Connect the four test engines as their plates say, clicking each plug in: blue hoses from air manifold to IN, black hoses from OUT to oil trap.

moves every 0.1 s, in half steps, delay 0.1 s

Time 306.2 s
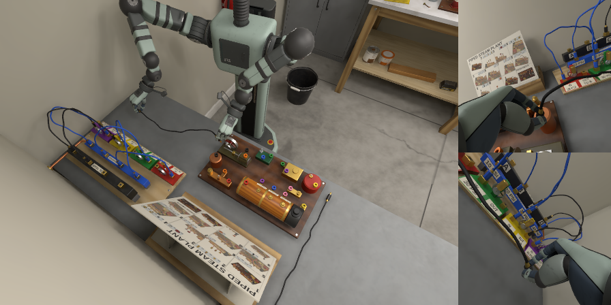C559 R379725448475596492429476434003t513529605i513550606m505538553r491536547e393633510 L479712395456590496522515596002t513470604i513449605m506462553r492463546e550621419

R495472485470520489500 L495496478503490513500
R503468482471520488500 L490496482503490513500
R506466479471520488500 L486494483503490513500
R507464478471520488500 L484494482505490512500
R506466479471520488500 L483494483505492512500
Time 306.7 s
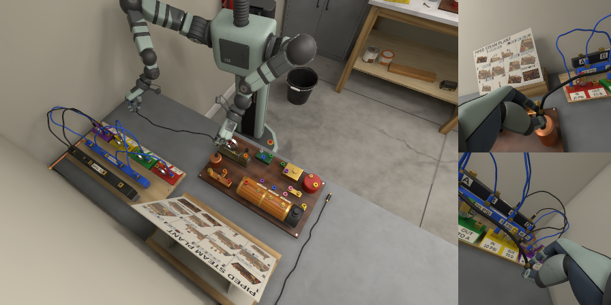C559 R378718442481593470416469456003t513529605i513550606m505538553r491536547e393633514 L476711390446584494511514598002t513470604i513449605m506462553r492463546e551624416

R507466478471520488500 L481492484503490513500
R509466477470520489500 L481488484502490511500
R510466475470520489500 L480482486503490510500
R515466474471520488500 L478476487505490512500
R516466473471520488500 L475472490503490513500
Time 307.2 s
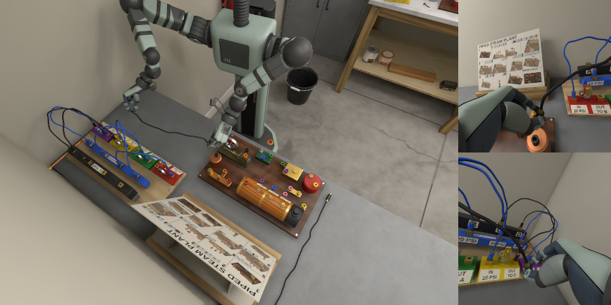C559 R379709435483584448406470481003t513529605i513550606m505538553r491536547e396630508 L470709385438578492501511599002t513470604i513449605m506462553r492463546e548626415

R516466473470520489500 L475468490502490511500
R518468472470520489500 L472466489502490511500
R519468470471520488500 L472466489505490512500
R521470469471518488500e541484449 L471464488505492512500
R529476460472516489500e560478435 L469456485503492510500
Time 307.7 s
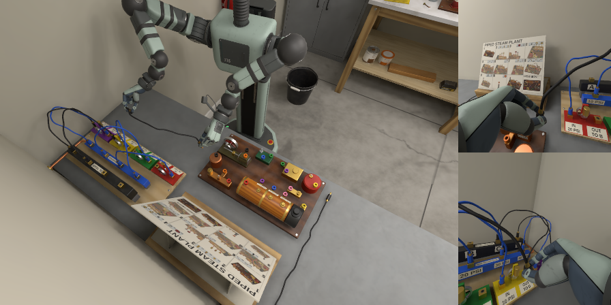C559 R383700426481570431402479506003t513529605i513550606m505538553r491536547e403625496 L462700381431571489491506599002t513470604i513449605m506462553r492463546e544624417

R536484450477516491500e581478420 L464450483502492509500
R549496440482514492500e596486410 L457440481501494507500
R558506429485510495500e602502410 L455434478501494507500
R563510423486508496500e597518417 L451428476
R566514420488508495500 L448426476501496504500
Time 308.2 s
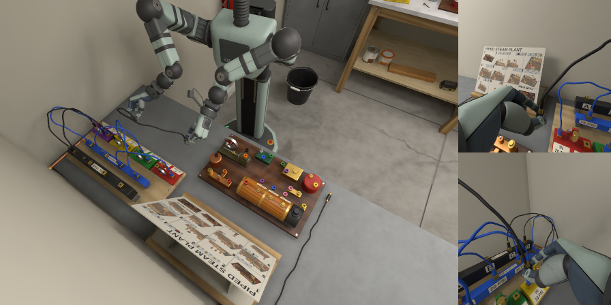C559 R393697411476557421403490522003t513529605i513550606m505538553r491536547e425621475 L451686376426566486484503599002t513470604i513449605m506462553r492463546e539621421

R566514420490508495500e553546439 L448424476501496504500
R563516423490506495500e545554445 L446426477501496504500
R551524427489506496500e542558451 L451436474501498504500
R539534432490504498500 L455452472501498504500t503479491i504521491
R521546445493504498500t501512496 L464474470t503476489i505524489
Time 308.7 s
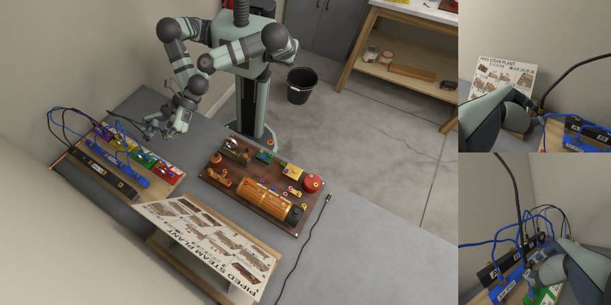C559 R409702389473550418405497530003t513529605i513550606m505538553r491536547e441633458 L436666369424563485481501598002t513470604i513449606m506462553r492463546e529620425

R505554456496502498500 L471494472500498503500t502483494i503517494
R494554471496502498500 L479506479
R490546482 L487514485
R493530492 L495512494i503518493
R499516498 L499510498
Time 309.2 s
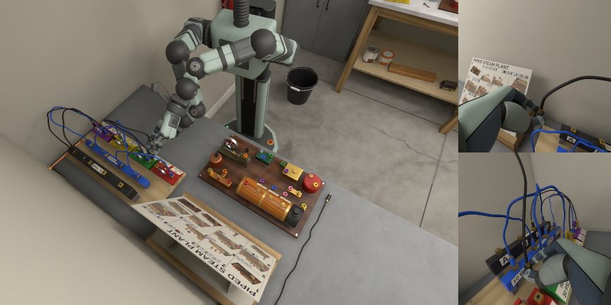C559 R410716377471547416405499532003t513529604i513550606m505538553r491536547e445649450 L429665362423562484480500598002t512469604i513449606m506462553r492463546e521624425

hold
hold
hold
R500500503
hold
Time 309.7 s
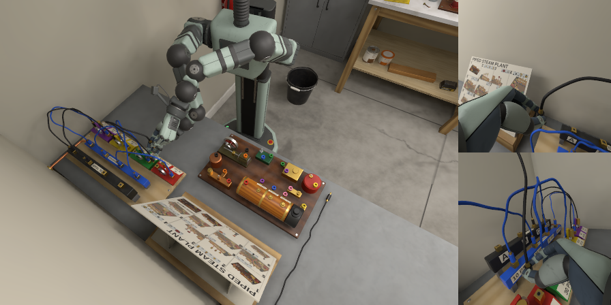C559 R410718377471547416405499532003t513529604i513550606m505538553r491536547e445651450 L429666361423562484480500598002t512470604i513449606m506462553r492463546e521625425

R500502503
R501522504506500500500
R501542507510500499500
R501542507511500498500
R501528504510500499500
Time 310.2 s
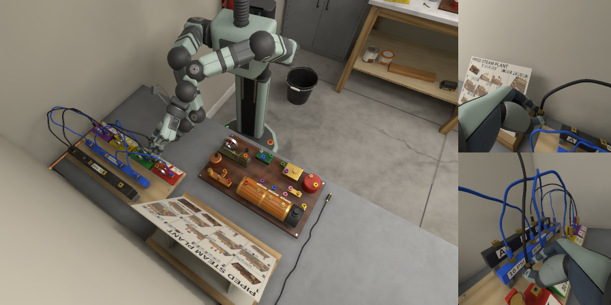C559 R410724377471550418405498532003t513529604i513550606m505538553r491536547e445654449 L429666361423562484480500598002t512470604i513449606m506462553r492463546e521625425

R500514503
R501506504 L503498503
hold
hold
R501498502
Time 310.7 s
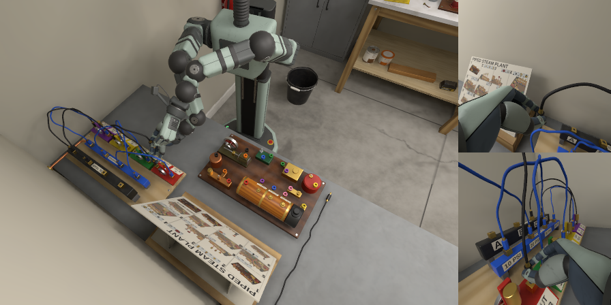C559 R410728378472553420405497532003t513529604i513550606m505538553r491536547e446657448 L429666361423562484480500598002t512470604i513449606m506462553r492463546e521625425

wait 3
R501500502
R501508502
R503514503
hold
R501504504t500514495
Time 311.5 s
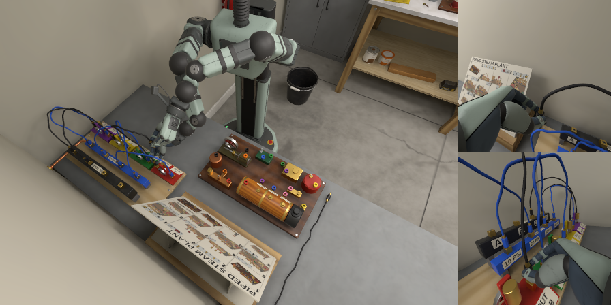C559 R410730378471553420405497532003t513529604i513550606m505538553r491536547e446659448 L429666361423562484480500598002t512470604i513449606m506462553r492463546e521625425

Rt501516494i503484494
Rt500519493i503481493
R501504502t501522490i504478490
R501508502t501524489i504475489
R501514502i505474488
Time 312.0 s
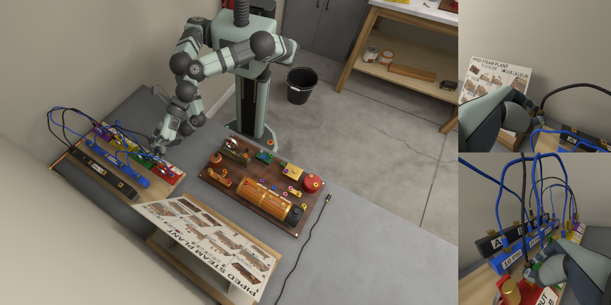C559 R410730378471553420405497532002t514530604i513550606m505538553r491536547e446659448 L429666361423562484480500598002t512470604i513449606m506462553r492463546e521625424

R501516502t501524489
R503516503i504473487
R503510503
R501502502
R501500502
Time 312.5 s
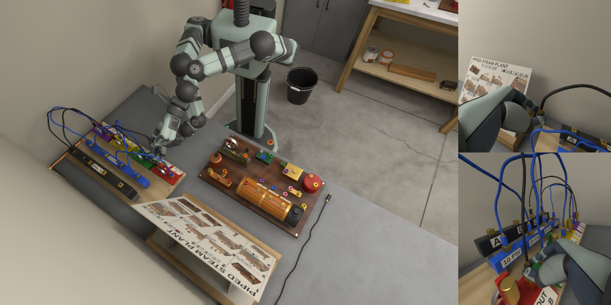C559 R410731378471553420405497532001t514531604i514551606m505538553r491536547e446661448 L429666361423562484480500598002t512470604i513449606m506462553r492463546e521626424

hold
hold
R501500502t500518493i503479492
R501498502502500499500t500506498i501493498
R498488501510500494500t500499500i499500500
R497478500516500489500i499500500
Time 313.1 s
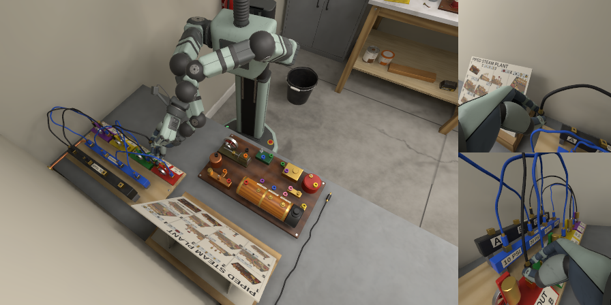C559 R410731378472555421405498532002t514530604i514552607m505538553r491536547e446660448 L429666361423562484480500598002t512470604i513449606m506462553r492463546e521625424

R498476501513500491500t501500500i500501500
R500480503t501500500
Rt500497500i500503499m500500502r500499502
Rt499494500i499505499m500498503r500499504
Rt499495500i499504499m500497505r500499504
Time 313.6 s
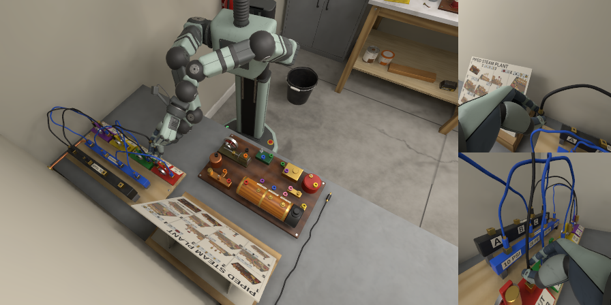C559 R409727377475562426405500532005t514528604i513553606m505538554r491535548e444654449 L429666361423562484480500598002t512470604i513449606m506462553r492463546e521625425

Ri499502499m500499505r500499505
Rr500499504
Ri500499500m500501502r500499503
R503496503m500500502r500500502
R504496502m500500502
